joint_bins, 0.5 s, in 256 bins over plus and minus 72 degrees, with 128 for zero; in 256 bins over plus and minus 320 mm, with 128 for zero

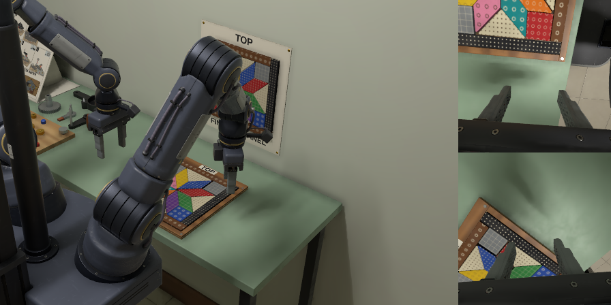R joints -9 29 -3 108 -24 49 69, 437 -183 104, 0 1 -100, -71 -70 -1, 55. L joints -10 17 6 126 -30 46 -51, 337 152 115, 0 0 -100, -100 0 0, 68. Torso joints 494. Camera -583 -902 991, 69 49 -54, 61 -79 5

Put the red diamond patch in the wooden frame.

131 124 128 127 129 132 123 127 130 126 128 128 129 129 125 158 128
